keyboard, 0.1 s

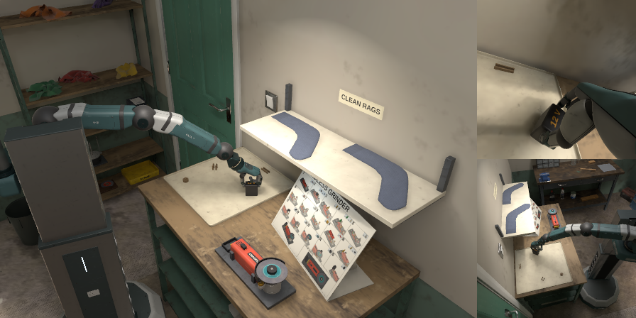R 34 1080 1482, 0 99 14, 100 0 -2, 32, tips 15 14 124, 15 79 125, 6 44 69. Base. Camera 1139, -1 54 84, 100 2 0

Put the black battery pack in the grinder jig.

> a3 r9 w1 x15
